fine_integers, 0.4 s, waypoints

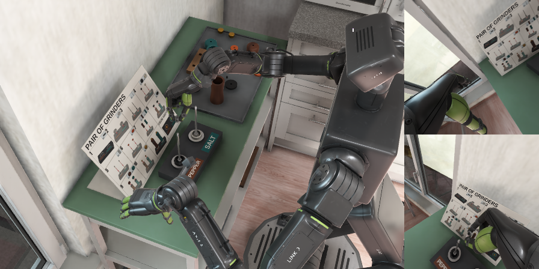R 539 38 1034, -4 37 -93, 97 24 5, 2, tips 15 34 124, 16 57 126, 6 44 65, -10 41 57, -21 41 52. L 475 370 1024, 0 0 -100, -100 0 0, 96, tips 15 12 123, 21 -106 124, 4 -106 125, -13 -107 122, -28 -104 102. Base. Camera 135 848 2085, 23 -58 -78, -93 -36 0
53896,3841,103430,-17492,-22461,-3922,181,1469,3370,12442,1584,5683,12604,637,4419,6492,-1032,4146,5748,-2145,4092,5214,47512,36994,102418,22200,-22180,-9,9600,1502,1196,12309,2111,-10564,12424,399,-10617,12530,-1256,-10691,12154,-2815,-10436,10223,0,0,0

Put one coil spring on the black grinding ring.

53249,5780,101149,-17162,-22558,-3934,48,1572,4166,12213,1722,4861,12359,631,4410,6468,-1052,4168,5716,-2106,4090,5212,47512,36949,102435,22192,-22176,9,9600,1500,1195,12310,2112,-10563,12425,399,-10616,12531,-1257,-10692,12153,-2816,-10435,10223,-4,9,4
